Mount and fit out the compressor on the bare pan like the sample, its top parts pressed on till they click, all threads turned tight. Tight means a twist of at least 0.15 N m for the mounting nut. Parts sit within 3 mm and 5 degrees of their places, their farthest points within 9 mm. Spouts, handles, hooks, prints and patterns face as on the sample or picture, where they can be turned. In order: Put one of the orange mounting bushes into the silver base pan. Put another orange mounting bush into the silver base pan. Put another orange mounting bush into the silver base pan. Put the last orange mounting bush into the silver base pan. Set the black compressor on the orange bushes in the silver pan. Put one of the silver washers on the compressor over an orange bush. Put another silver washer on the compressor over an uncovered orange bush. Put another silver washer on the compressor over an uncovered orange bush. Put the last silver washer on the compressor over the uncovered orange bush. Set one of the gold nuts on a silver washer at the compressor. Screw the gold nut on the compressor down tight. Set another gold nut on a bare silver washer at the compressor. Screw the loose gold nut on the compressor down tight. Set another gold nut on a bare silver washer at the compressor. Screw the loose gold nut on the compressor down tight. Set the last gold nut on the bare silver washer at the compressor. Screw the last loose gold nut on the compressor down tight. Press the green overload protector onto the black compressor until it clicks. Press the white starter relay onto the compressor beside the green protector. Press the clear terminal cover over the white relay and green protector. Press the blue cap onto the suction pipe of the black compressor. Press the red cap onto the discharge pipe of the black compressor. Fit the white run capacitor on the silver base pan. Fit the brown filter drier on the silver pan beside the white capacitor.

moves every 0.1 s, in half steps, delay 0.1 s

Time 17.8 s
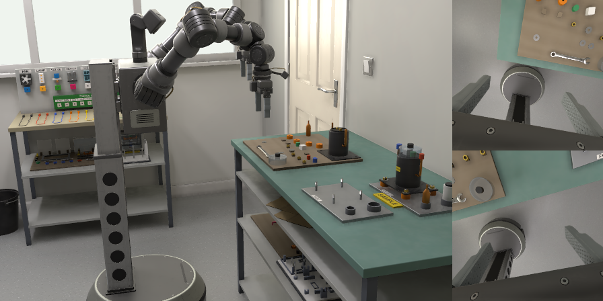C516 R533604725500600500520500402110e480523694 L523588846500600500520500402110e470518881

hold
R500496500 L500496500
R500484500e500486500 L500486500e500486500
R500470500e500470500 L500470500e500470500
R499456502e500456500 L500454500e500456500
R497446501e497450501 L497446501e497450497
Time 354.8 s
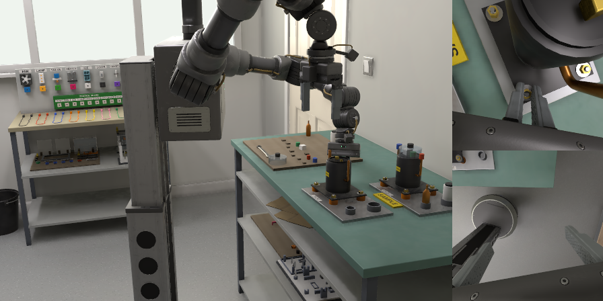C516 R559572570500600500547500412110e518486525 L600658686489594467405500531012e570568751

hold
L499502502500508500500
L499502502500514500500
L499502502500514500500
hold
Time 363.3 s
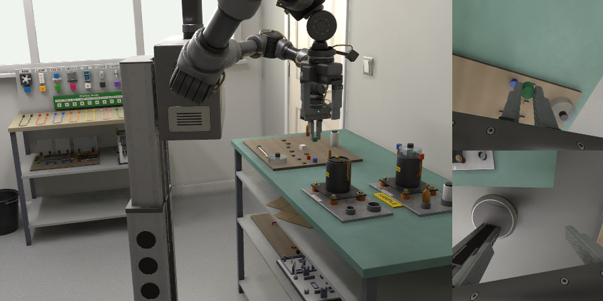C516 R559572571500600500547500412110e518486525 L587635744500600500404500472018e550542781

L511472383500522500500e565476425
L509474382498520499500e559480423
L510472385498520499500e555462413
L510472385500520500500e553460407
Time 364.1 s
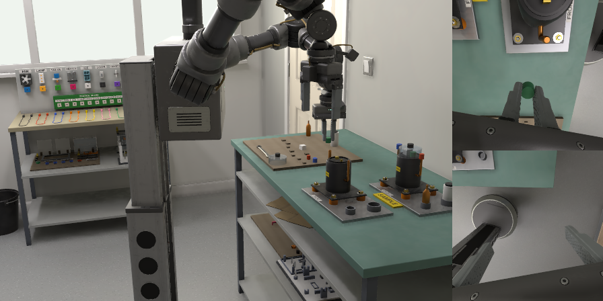C516 R559572571500600500547500412110e518486525 L591624697499600501400499500018e571530745

L511492383498520499500
L511494383498520499500
L509498387498520499500
L509500397500520500500
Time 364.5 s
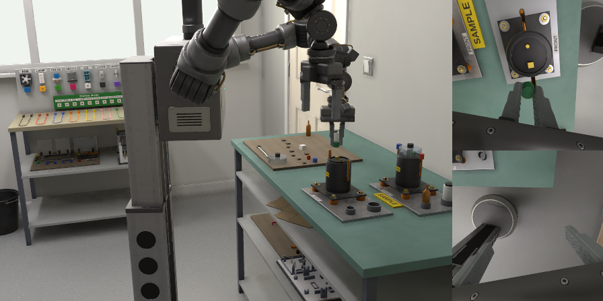C516 R559572571500600500547500412110e518486525 L593623673499600500401499514018e576530724

L506510426500514500500
L503518458
L501518483498502499500
hold
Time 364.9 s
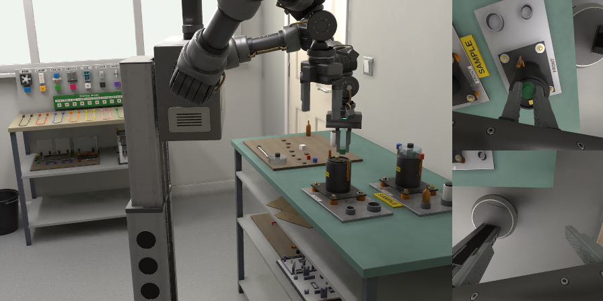C516 R559572570500600500547500412110e518486525 L594625659499600501403499522018e577533713

hold
hold
hold
hold
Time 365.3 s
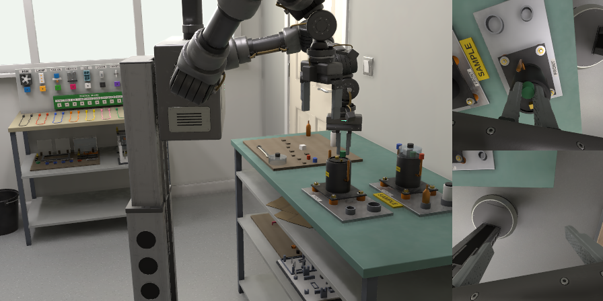C516 R559572571500600500547500412110e518486525 L594625660499600500403500523018e577533713

hold
L499502506
L500502511
L501504513
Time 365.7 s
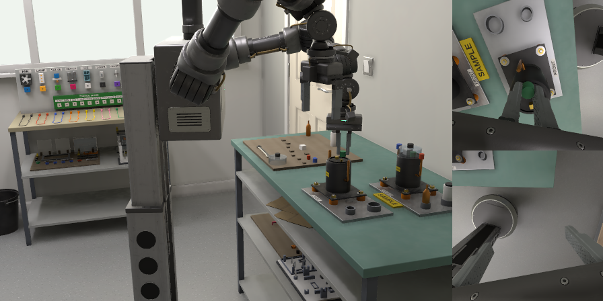C516 R559572571500600500547500412110e518486525 L594626660500600500403500523018e577533714

L502504512
L500504511
L500504511
L499504513
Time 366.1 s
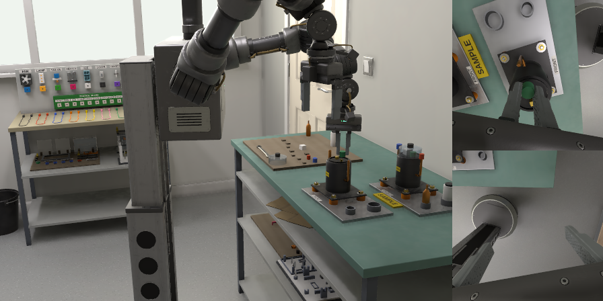C516 R559572571500600500547500412110e518486525 L595626662500600500403500523018e578534716

L499506513
L499508508
L499510506
L499510502e500500500
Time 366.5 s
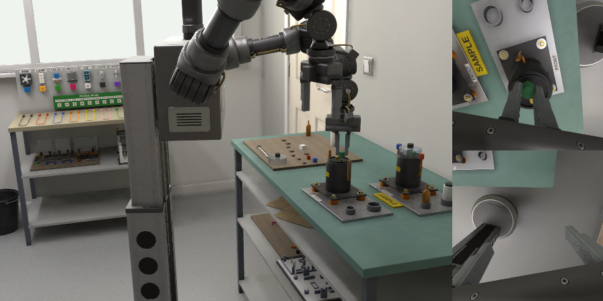C516 R559572571500600500547500412110e518486525 L595628664499600500403500523018e578535718

L499512502501502498500
L500512500
L500512500500500500500
L500510500
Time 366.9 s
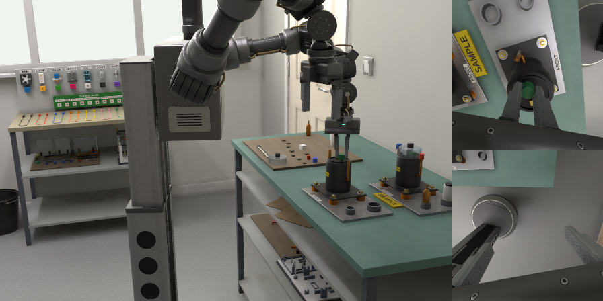C516 R559572571500600500547500412110e518486525 L595630665500600500403500524018e578536717

L500512500
L500512500
L500500500
hold
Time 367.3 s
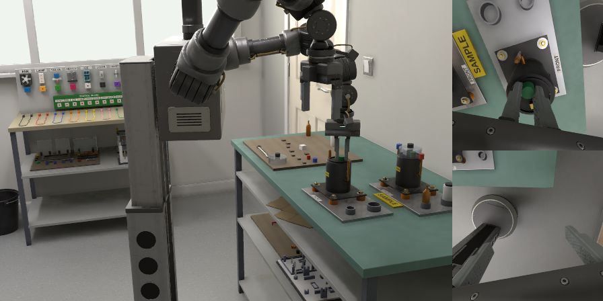C516 R559572571500600500547500412110e518486525 L595631664500600500403500523018e578536717

hold
hold
hold
hold
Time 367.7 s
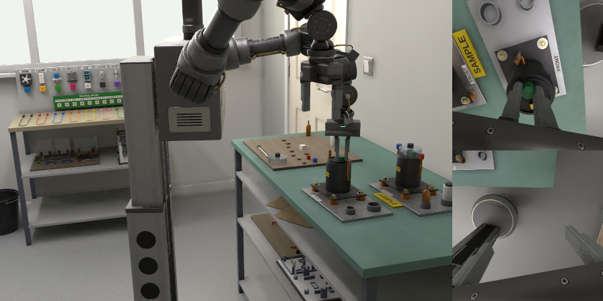C516 R559572571500600500547500412110e518486525 L595631664500600500403500523018e578536717

L499504502
L500510500
L500514500
L500520500
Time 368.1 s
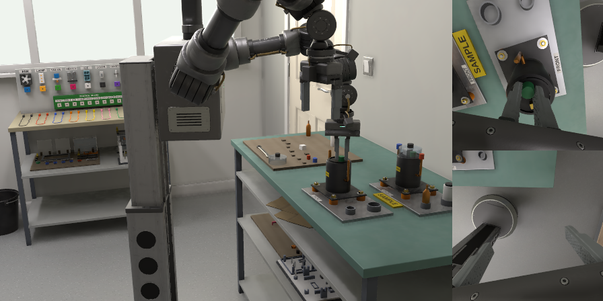C516 R559572571500600500547500412110e518486525 L595631664500600500403500523018e578536717

L499524502
L499528502
hold
hold
L499532502
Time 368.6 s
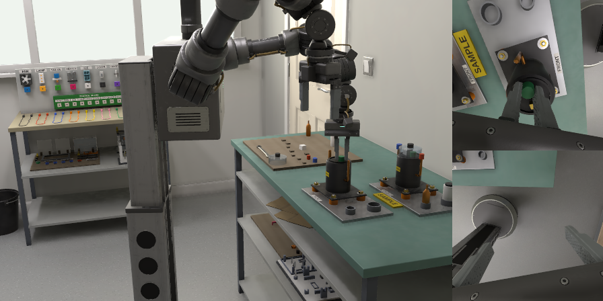C516 R558572571500600500547500412110e518486525 L595631664501600500403501523018e578537717

L499536502
L499538502
L499540502
hold
hold
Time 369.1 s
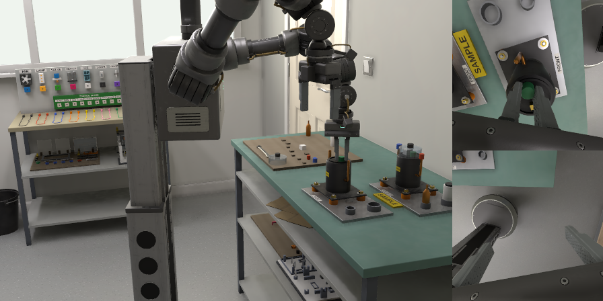C516 R558572571500600500547500412110e518486525 L595632664501600500403501523018e578537717

L499536502
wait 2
L499518502
L499504502501500503512
L499500502
hold
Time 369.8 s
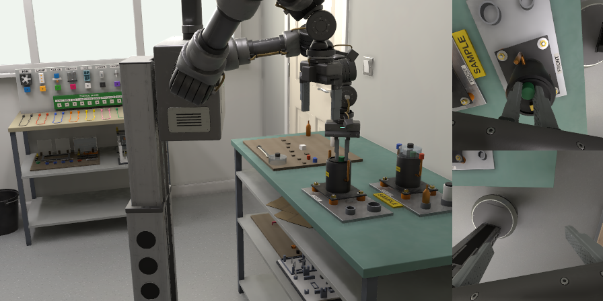C516 R559572570500600500547500412110e518486525 L595632664500600500403500523025e578537717

hold
L498494499
L500474500
L501454507500498500500
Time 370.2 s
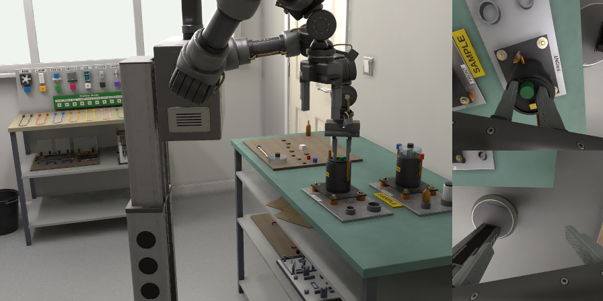C516 R559572571500600500547500412110e518486525 L594630665500600500403500523030e578536717

L499458537500484500500
L497476568500470500500
L495492589500462500500e488494584
L495498593500460500508e484496582
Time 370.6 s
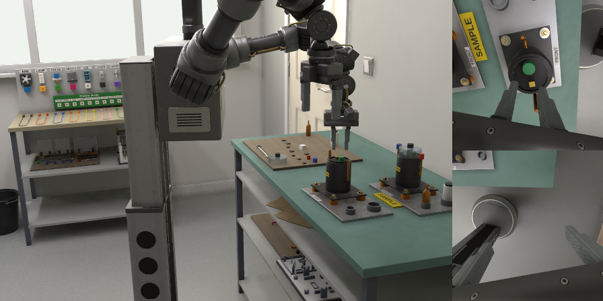C516 R559572570500600500547500412110e518486525 L594624676500600500400500506030e576532729

L497502594500458500500e481500585
L497504594500458500500e476504586
L496506590500460500500
L496512592500460500500
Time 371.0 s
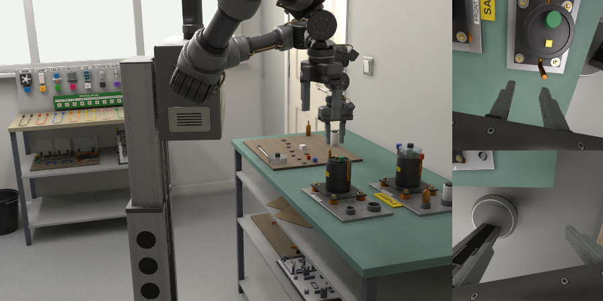C516 R559572570500600500547500412110e518486525 L593625694500600500403500478038e571533746

L496518592500458500500
L495522593500458500500
L497522594502460501500
L497522592502460501500
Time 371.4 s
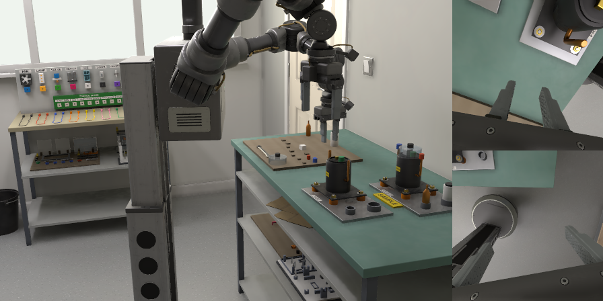C516 R559572571500600500547500412110e518486525 L593629713500600500413500451038e565537762

L498522591500460500500e459510565
L496522590500460500500
L496520592500460500500
L495522593500458500500
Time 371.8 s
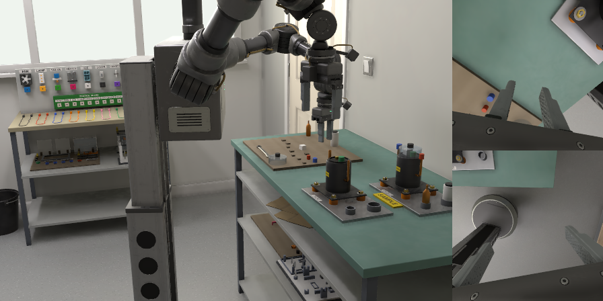C516 R559572571500600500547500412110e518486525 L592633731500600500430500428038e557540774

L495522593500458500500
L496522592501460498500
L497520592501460498500
L496520590500460500500e461512535
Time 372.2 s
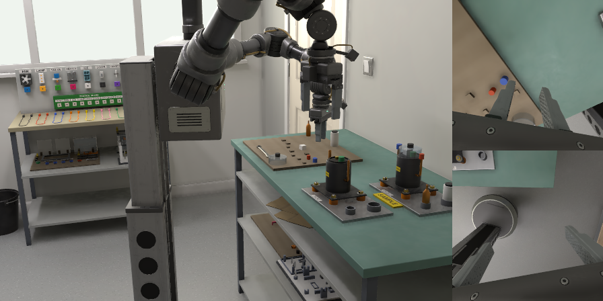C516 R559572571500600500547500412110e518486525 L591637750500600500453500412038e547544784

L496522590500458500500e462510532
L496522590502460501500e466512529
L496522592502460501500e470516524
L497520592500460500500e472514520
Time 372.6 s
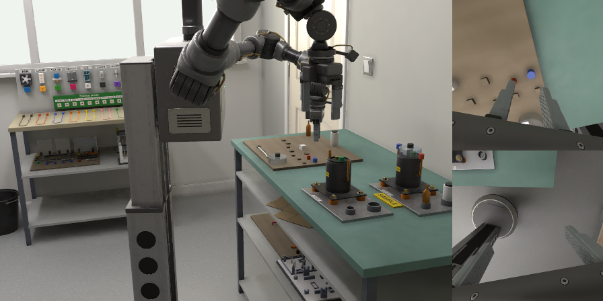C516 R559572571500600500547500412110e518486525 L590642768500600500480500402038e540546790

L497522592501458498500e472516519
L496522592501458498500e475516518
L496520592500460500500e484514513
L496520592500460500500e490514509
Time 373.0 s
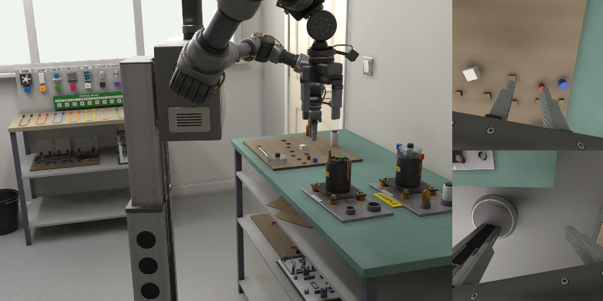C516 R559572571500600500547500412110e518486525 L590646787500600500509500400038e535549793

L497524592502460501500e499518502
Re500500500 L497522592503458499500e501518498
L497520588501460498500
L497518579501464498500
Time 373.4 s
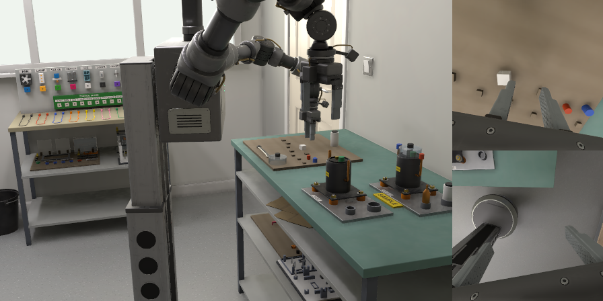C516 R559572571500600500547500412110e518486525 L589650806500600500537500407038e535553793

L497526558500476500500
L499528532502486501500
L501520513
L501508503
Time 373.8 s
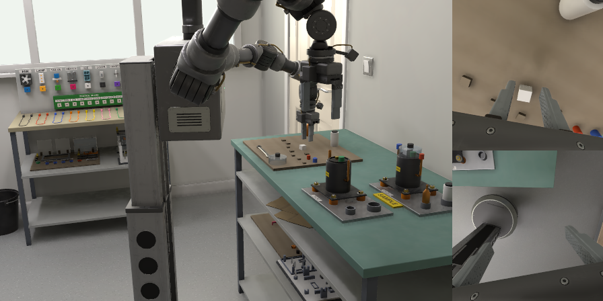C516 R559572571500600500547500412110e518486525 L589655814500600500548500412038e538558791

hold
hold
hold
hold
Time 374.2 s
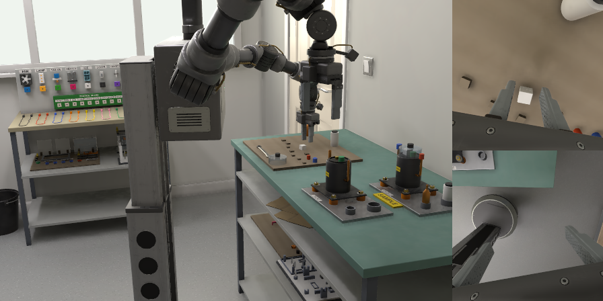C516 R559572571500600500547500412110e518486525 L589656814500600501548501412038e538558791

L489508491498498499500
L476516485
L470522483
L473522486
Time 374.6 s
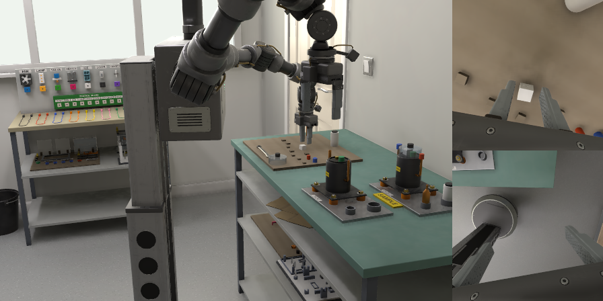C516 R559572571500600500547500412110e518486525 L585658812500600500549500413038e534558794

L484522491
L495518496
L501512498
hold
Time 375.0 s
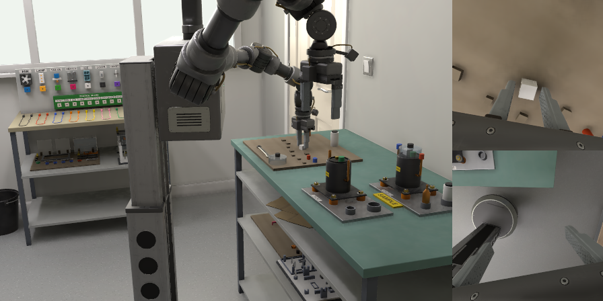C516 R559572571500600500547500412110e518486525 L583662810500600500549500413038e533560794

hold
L500498500500498500473
hold
L501500498500500500500
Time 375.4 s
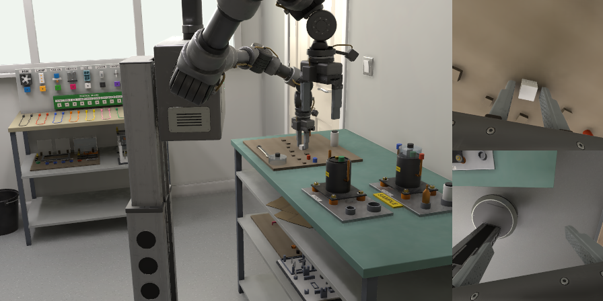C516 R559572571500600500547500412110e518486525 L583662811500600500549500413028e533560794

L500500500
hold
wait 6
L497500501
hold
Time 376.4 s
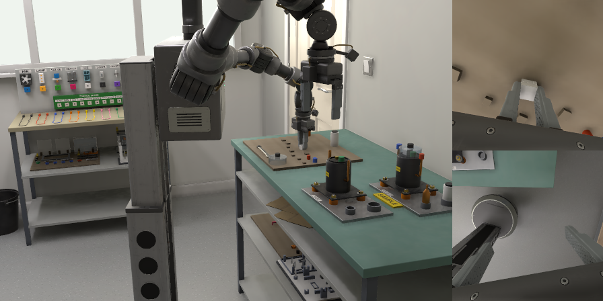C516 R559572571500600500547500412110e518486525 L583662811500600500549500413022e533560794

hold
hold
L502476496
L501454487500504500500
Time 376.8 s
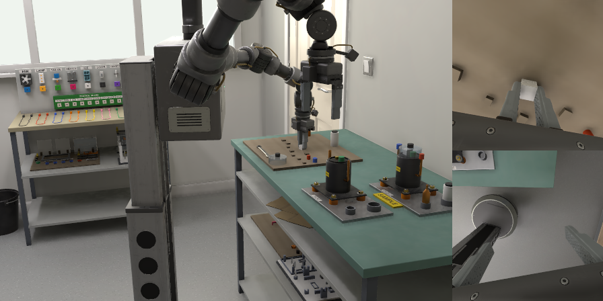C516 R559572571500600500547500412110e518486525 L583662811500600500549500413022e532559795

L504448456500516500500
L503458421500528500500e490470509
L507464397500536500500e501472503
L508466390500540500500e508474497
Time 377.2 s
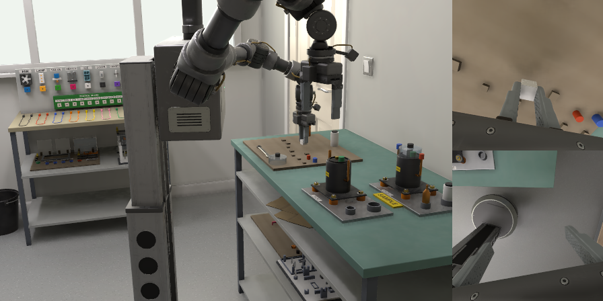C516 R559572571500600500547500412110e518486525 L584653800501600500537500407022e530553797

L509468388499540502500
L509470388499540502500
L508468390500540500500
L508466390500540500500
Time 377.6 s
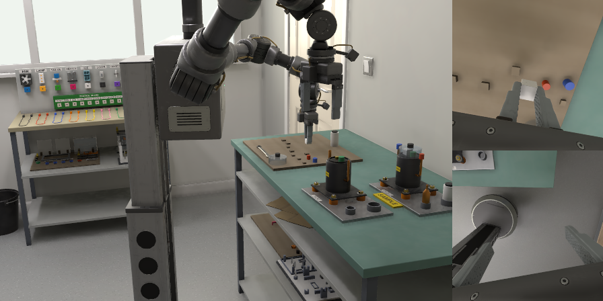C516 R559572571500600500547500412110e518486525 L585646778500600500510500401022e534550794

Re500502500 L507468392500538500500e543480471
L508468390499538502500e551478463
L508468390497538501500e550478460
L508468390497540501500
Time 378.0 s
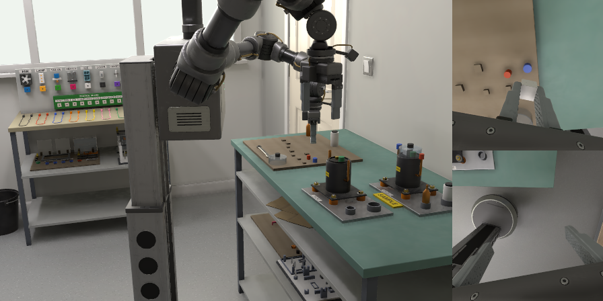C516 R559572571500600500547500412110e518486525 L587640756500600501483501401022e543546787

L508468390500540500500
L510468391500538500500e562468437
L508468390500538500500e560456432
L508468390500540500500e557462427
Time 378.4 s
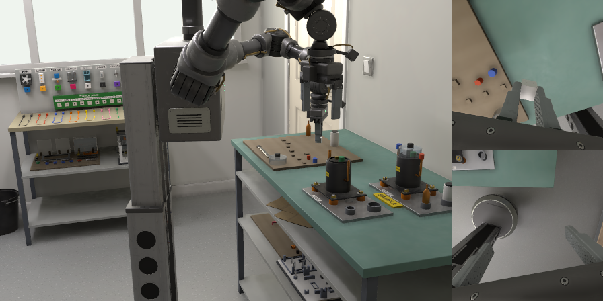C516 R559572571500600500547500412110e518486525 L589633734500600500457500410022e555539775

L506470389499540502500e553470423
L508466390499538502500
L506468394500538500500
L508468390498540499500
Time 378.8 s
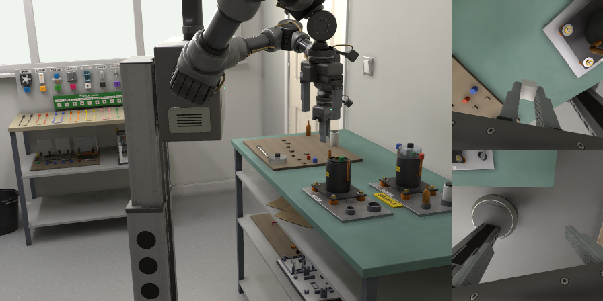C516 R559572571500600500547500412110e518487525 L590627712500600500435500424022e565534759

L508474390498540499500e539474410
L508478390500538500500e534460395
L508484390500538500500e529464391
L510490391500538500500e524480397
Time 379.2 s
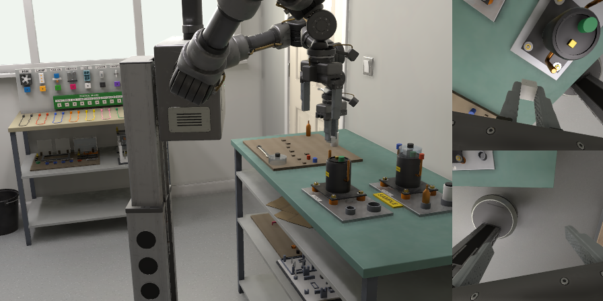C516 R559572571500600500547500412110e518486525 L592622690500600500416500445022e573527739

L507492397500538500500e519492406
L507496407500534500500e514498412
L503508436498524499500e509506439
L502520464498512499500
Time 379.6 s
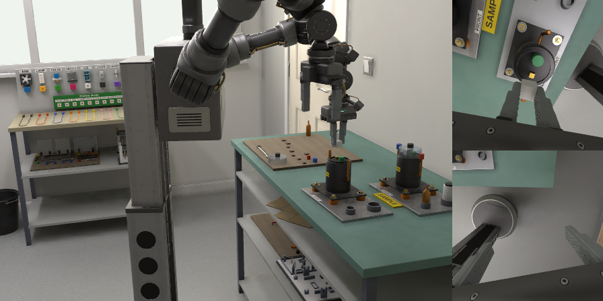C516 R559572570500600500547500412110e518486525 L594621670500600501405500467022e576527722

L501518487
L501508498500502500500
hold
hold
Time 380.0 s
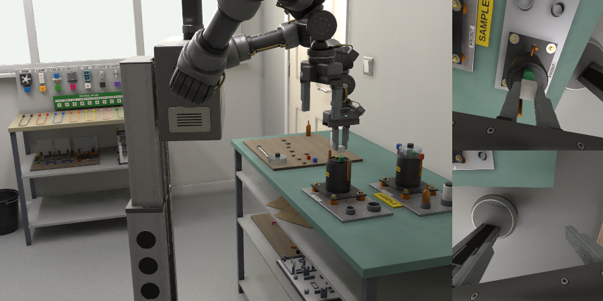C516 R559572571500600500547500412110e518486525 L594623667500600500404500471022e576528720

hold
L499500502
L498502506
L498504510
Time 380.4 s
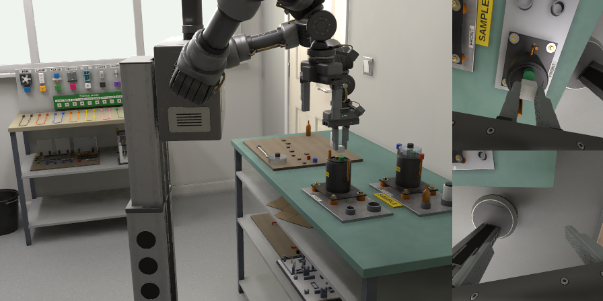C516 R559572570500600500547500412110e518486525 L593624668500600500404500471022e576528720

L497506512
L497506512
L495506511
L495504511
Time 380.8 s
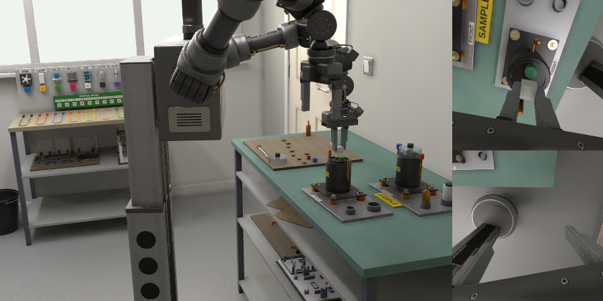C516 R559572571500600500547500412110e518486525 L593625670500600500404500471022e576529722

L495506511
L496506509
L497508507
L498510506
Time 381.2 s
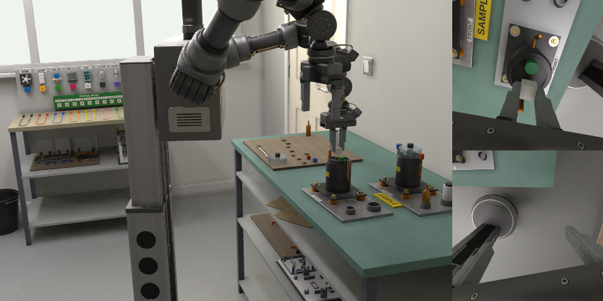C516 R559572571500600500547500412110e518486525 L592626672500600500404500471022e576530724

L498512504
L499512502
L500510500
L500510500
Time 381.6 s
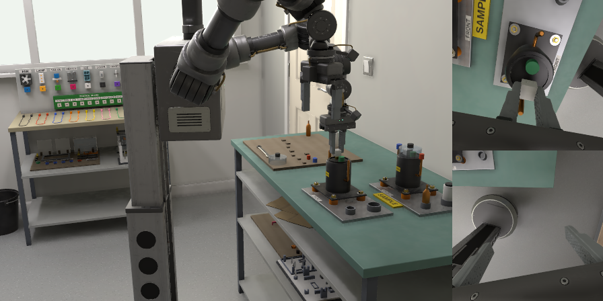C516 R559572571500600500547500412110e518486525 L592628672500600500404500471022e576532724

L500512500
L500512500
L500514500
L500500500
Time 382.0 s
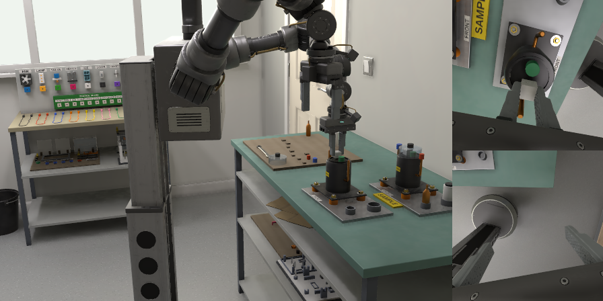C516 R559572571500600500547500412110e518486525 L592630672501600500404501471022e577533724

hold
hold
hold
hold
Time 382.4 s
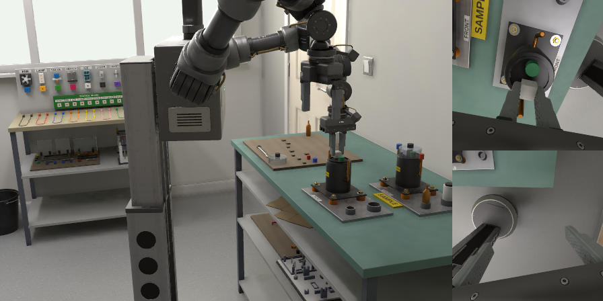C516 R559572571500600500547500412110e518486525 L592629672500600500404500471022e577532724

hold
L499506502
L499512502
L499518502
L499522502499500502500
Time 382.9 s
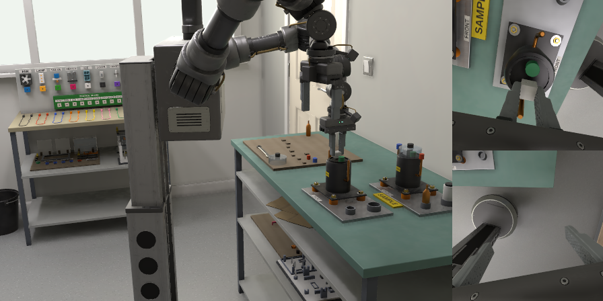C516 R559572571500600500547500412110e518486525 L592630672501600500404501471022e577533724

L499528502
L499530502
L499530502
hold
